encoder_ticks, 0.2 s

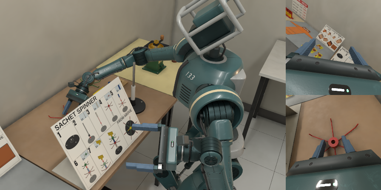R joints 62 36 -78 57 -57 38 -67, 643 -170 25, 42 67 -61, 85 -53 0, 53. L joints -8 39 70 141 -96 74 15, 338 416 404, 98 -16 -7, -13 -95 29, 110. Torso joints 371. Base. Camera 361 1006 1004, -6 -81 -58, -100 4 5
2750,2456,1156,2696,1400,2486,1280,53,1961,2491,2850,3653,956,2893,2221,110,371,0,0,2048

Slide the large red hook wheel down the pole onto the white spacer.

2747,2449,1157,2688,1401,2485,1275,13,1961,2491,2850,3653,956,2893,2221,110,371,0,0,2048
